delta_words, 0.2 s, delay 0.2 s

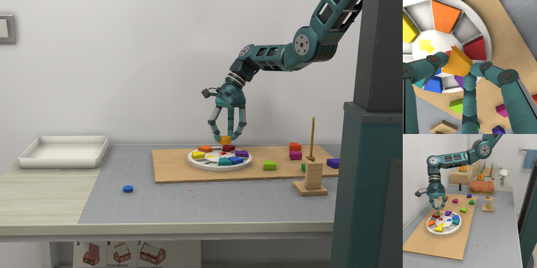R 94 418 1452, 2 100 0, 90 -2 43, 24, tips 0 -42 153, 8 5 153, -8 5 153. Base. Camera 497, 0 28 96, 100 -1 0

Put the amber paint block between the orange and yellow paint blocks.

R left 69 down 8 near 24 cw 44 tipleft 1 close 15t500514497i493496496m507496496 B500500500
